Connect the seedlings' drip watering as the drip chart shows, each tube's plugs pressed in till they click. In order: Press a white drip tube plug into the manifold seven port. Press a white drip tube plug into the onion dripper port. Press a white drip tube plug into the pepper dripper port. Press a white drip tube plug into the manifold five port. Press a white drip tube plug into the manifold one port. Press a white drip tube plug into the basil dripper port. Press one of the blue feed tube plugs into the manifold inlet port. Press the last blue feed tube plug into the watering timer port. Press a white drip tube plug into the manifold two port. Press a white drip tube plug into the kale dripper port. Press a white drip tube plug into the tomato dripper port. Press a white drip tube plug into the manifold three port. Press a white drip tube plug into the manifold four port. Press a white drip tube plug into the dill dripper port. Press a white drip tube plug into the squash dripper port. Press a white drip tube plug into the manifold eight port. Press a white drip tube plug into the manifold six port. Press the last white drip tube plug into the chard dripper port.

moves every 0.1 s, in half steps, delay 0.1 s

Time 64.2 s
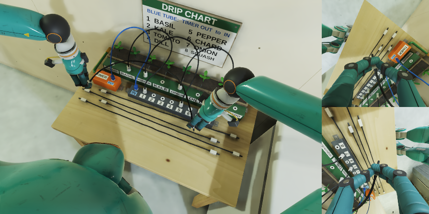C562 R532656323472596503442485420000t500491644i512498642m488514647e585573262 L441657359509600502486499599000t500509644i512502642m488487647e368573340

R454492605523516520500t500510495i500498499m500482492e481524542 L598506506510480470500
R456494614525514516500t500513494i500497499m500480491e475526549 L603512507511480472500
R452496616525514516500t500517491i500494496m500478489e468530554 L603514507514482472500t500487494i500504498m500520491
R454498615524514515500t500520489i500492495m500475487e465534554 L603518507514482472500t500484492i500506497m500522489
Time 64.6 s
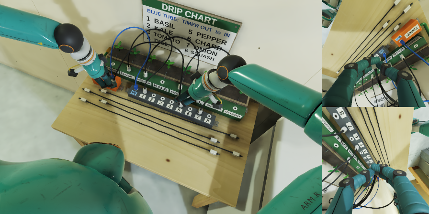C562 R521654346460589522435490425000t500491645i512498643m488514647e581578270 L463658360529595512470497595000t500509644i512502642m488487647e375575345

R457506613525512514500t500522487i500490494m500473486e463538553 L600524510515484474500t500481490i500508496m500524488
R462522606527510510500t500525485i500488493m500471484e462542549 L592538516516486475500t500478488i500510495m500527486
R474550592530508503500t500525484m500470483e463550543 L579560525523490478500t500476485i500511493m500529484
R483572578532504496500t500526484i500488493m500469483e463554538 L564580532528494481500t500475484i500512492m500530483
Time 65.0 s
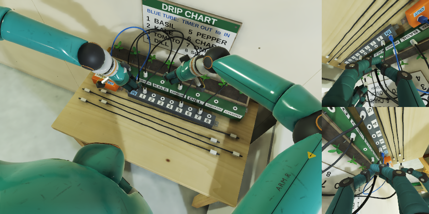C562 R513657370455579541430497429000t500492644i512496641m488514647e573586282 L484664363544586526459493591000t500509644i512504642m488487647e388583350

R491592562531502491500e464558532 L549596531528498484500t500474484i500512492m500531482e528628504
R496594548529500488500e463556528 L536596531528500487500e509648488
R500582530522500489500e470546520 L520586523524500492500e496638475
R501566514514500492500e475534514 L508570514516500495500e490610470
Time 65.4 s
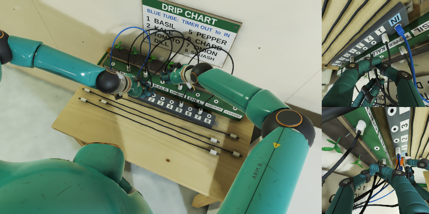C562 R511676384461571558429517431000t500492644i512496641m488514647e564601290 L495685369553573543456481588000t500508644i512505641m488487647e394614350

R501548504508500497500t500523487i500490494m500470484e483522508 L500548507510500497500
R501530502506500498500t500517491i500494497m500474487e489514506 L497530502t500477487i500510494m500530483
R500516500t500512495i500499499m500478490 L498514501504500499500t500480489i500508495m500528485
Rt500509497i500501501m500481492 Lt500486493i500504498m500524488
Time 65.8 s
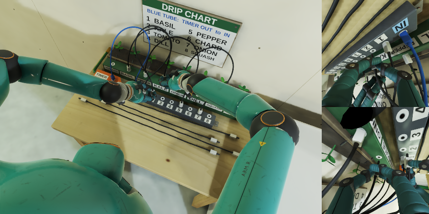C562 R511683385462569561430521432000t500492644i512496642m488514647e562605291 L495692370554570546455477587000t500508644i512505641m488487647e394624347

L500502500t500491497i500499501m500519491
hold
hold
hold
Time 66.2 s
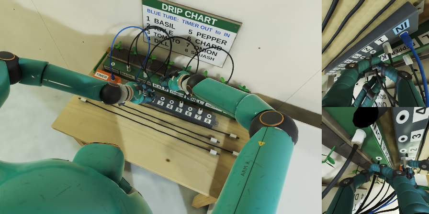C562 R511684385462569561430521432000t500490645i512497643m488513647e562604291 L495692370554570547455477586000t500510645i512503642m488487647e394624346

hold
R497504502501500494500e489492508 L504502505504500505500
R492508506502500489500e481488514 L509504508507500510500
R490508507503500488500 L508506507507500510500
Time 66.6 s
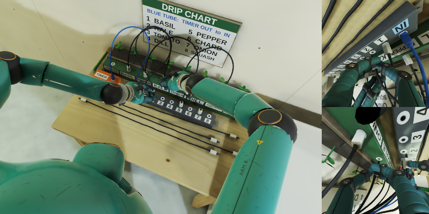C562 R511684385465570562431525432000t500490646i512497643m488513647e560603293 L496693371552570549456473586000t500510645i512503642m488488647e396624347

R495508504503500490500 L504508505506500508500
R498508501 L502508503t500485493i500502500m500515495
R500512500 L503512500
R500514500 L502514499e492532486
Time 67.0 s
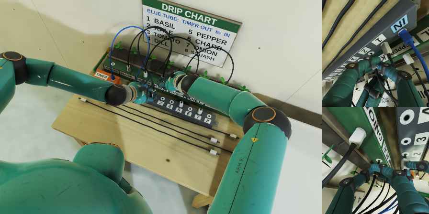C562 R510686386468571563432529433000t500490646i512497643m488513647e559604293 L497694372550570551457469585000t500509645i512503643m488487647e398625347

R500512500 L500514500e485550476
R500514500 L497514500t500484492i500504498m500518493e485546476
R500516500t500515493i500497498m500480491 L497512500t500481490i500507496m500521491e491532482
Rt500518490i500494496m500478489 L498512501t500478488i500509495m500523490e496518491
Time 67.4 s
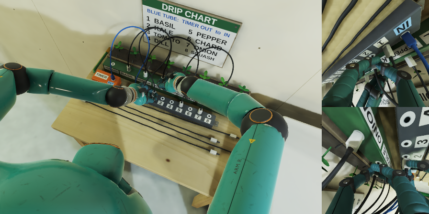C562 R510688386468571563432529433000t500490646i512497642m488513647e558606293 L497696372550570551457469585000t500508645i512503643m488486648e396634342

Rt500521488i500492495m500476487 Lt500476485i500511493m500526488e499508496
Rt500524486i500491494m500473485 Lt500473483i500512492m500528486
Rt500526484i500489493m500471484 Lt500471481i500514491m500530485
Rt500527483i500488492m500470483 Lt500471481
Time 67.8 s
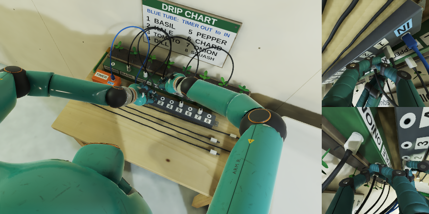C562 R510689386468571563432529433000t500491645i512496641m488513646e558606293 L497697372550570551457469585000t500508644i512505642m488486648e395634342

Ri500489493
Rm500469483
hold
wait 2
R500510500 L498510504
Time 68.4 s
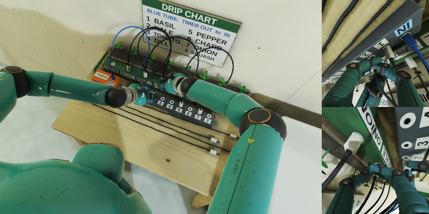C562 R510689386468571563432529433000t500491644i512495641m488513646e558606293 L497697372550570551457469585000t500507644i512505642m488486648e395634342

R500514500 L498512504
R500518500 L498514504e498512494
R500522500 L498516504e497516492
R500522500 Le498512494
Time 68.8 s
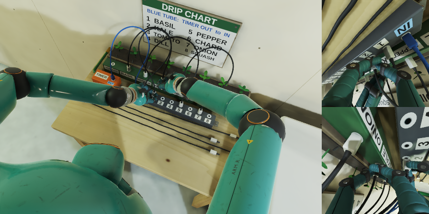C562 R510689386467570563432529433000t500492644i512495641m488513646e557607294 L497697372551570551457469585000t500507644i512505642m488486648e395635341

hold
Rt500526485
hold
hold
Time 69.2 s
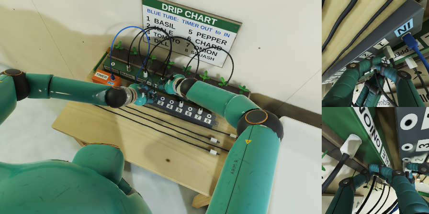C562 R510690386467570563432529433000t500492644i512495641m488513646e557608294 L497697372551570551457469585000t500507644i512505642m488486648e395636341

hold
hold
hold
L495516506498506504500
L493518508498512504500
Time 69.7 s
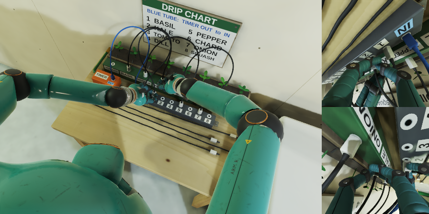C562 R510690386468570563432529433000t500492644i512495641m488513646e557608294 L497697372551570551457469585000t500507644i512505642m488486648e395636341

L493520508497512502500
L495524506498508501500
L495526506500504503500
L494528505498502504500
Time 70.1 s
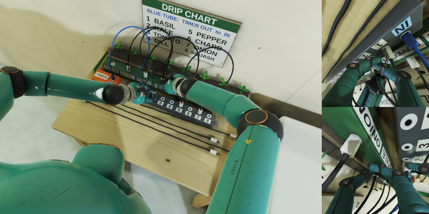C562 R510690386468570563432529433000t500492644i512495641m488513646e557608294 L497697373555569547464470588000t500507644i512505642m488486648e393635342

hold
hold
L495528504
L495532504
L494536505
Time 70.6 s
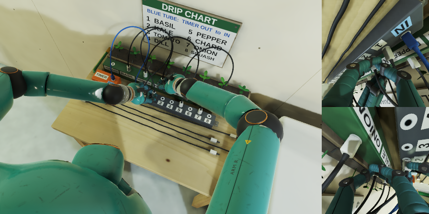C562 R510690386468570563432529433000t500491644i512495641m488513646e557608294 L497697373556569546465469588000t500507644i512505642m488486648e393635342

hold
hold
hold
Rm500469482
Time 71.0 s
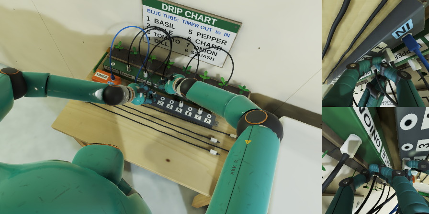C562 R510690386468570563432529433000t500491644i512495641m488513646e557608294 L497698373556569546465469588000t500507644i512505642m488486648e393635341

hold
hold
hold
hold
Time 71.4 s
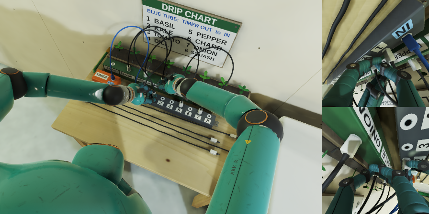C562 R510690386468570563432529433000t500491644i512495641m488513646e557608294 L497698373555569546465469588000t500507644i512505642m488486648e393635341

Rt500522488i500491494m500472485 L495522504
R502510499t500510496i500496498m500488495 L495518504t500479488i500506496m500524489
Rt500499500i500501500m500501500 L498514504t500498497i500488502m500507495
Rt500498500i500502500m500502500 L498510504t500516502i500473505m500492499
R500506500t500497500i500503500m500503500 L498508504t500520502i500475505m500489499
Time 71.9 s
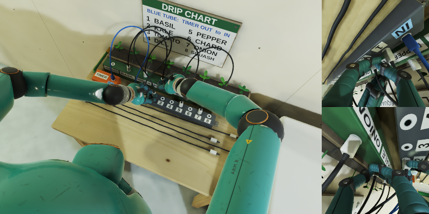C562 R510690386468570563432529433000t500490645i512495641m488514647e557608294 L497698373555570546465469588000t500507644i512504642m488486648e393635341

R500498500t500497499i500504500m500503499 L495502504t500521502i500476504m500488500
R502488496t500490500i500518503m500510499 L493496500t500519501i500474505m500492500
R503484490t500487501i500524505m500514500 L489490498t500516501i500473505m500497500
R505476486497500500500t500488501i500523505m500511500 L484486495498500504500t500514501i500476504
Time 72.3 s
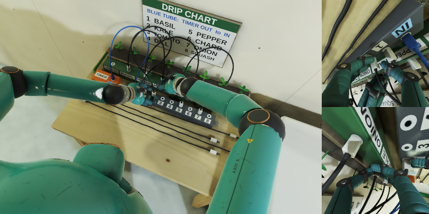C562 R510689386468571563432529433006t500486644i512500641m488518646e558607293 L496698372555570546465470589025t500523645i512486643m488475647e393635342

R508466484495498496500i500515503m500503500 L474480489498502507500i500483503m500501500
R511444472491496492500m500498500 L463468481498506514500t500507501i500489502e475456516
R516428455486494485500i500504501 L450460473496510521500t500504501i500505500e473438520
R519434436479490478500 L441460475493514530500t500501501i500511499e478424524
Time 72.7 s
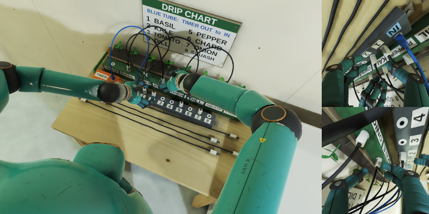C562 R512680382469574560434529431033t500474645i512522646m488527646e562598292 L492692369552573544469469590047t500533645i512463648m488474646e389629344

R519450418472486473500 L437464480492518539500t500499501i500512499e488416524
R520468407467484470500i500501500 L438474484489522546500t500493500
R520472404465484467500 L439476489489524548500t500493499
R520478400463484465500 L436478488490524550500t500494499
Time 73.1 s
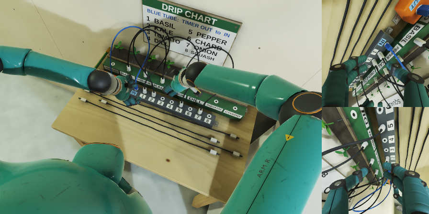C562 R517668366480587544445527421034t500474645i512524647m488525646e566579287 L479685365536587535489467594041t500532646i512474647m488475646e386613348

R522478400465484464500 L434478489490524550500
R525484404465484464500 L436482491489524551500
R531496409463484465500 L434490495489524551500
R544522422463484465500e476488515 L428506501489524551500
